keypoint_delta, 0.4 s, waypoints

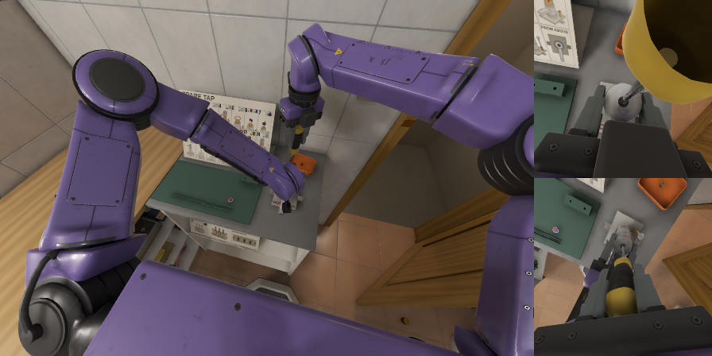R 81 347 380, 0 100 0, 93 0 37, 30. L 80 510 378, 17 74 65, 97 0 -26, 47. Base. Head 14 54. Camera 660, 0 81 58, 100 0 0

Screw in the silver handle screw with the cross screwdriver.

R500500499545501478455501521 L500500500490500502510500497 B500500500 E499500
